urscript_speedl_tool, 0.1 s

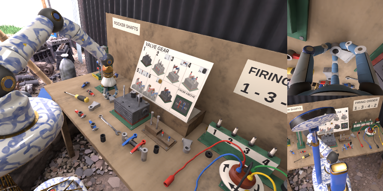R -184 592 883, 1 100 1, 58 0 -81, 26, tips 0 -20 146, 19 11 147, -18 10 147. Base. Camera 609, 4 54 84, 100 -7 0

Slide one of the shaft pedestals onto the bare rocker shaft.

speedl(in_tool([0.001, -0.006, -0.167, 0.00, 0.00, -0.30]), a=5)
rq_move(234)
set_thumb([0.000, 0.000, 0.000])
set_index([0.000, 0.000, 0.000])
set_middle([0.000, 0.000, 0.000])
set_base([0.000, 0.000, 0.00])
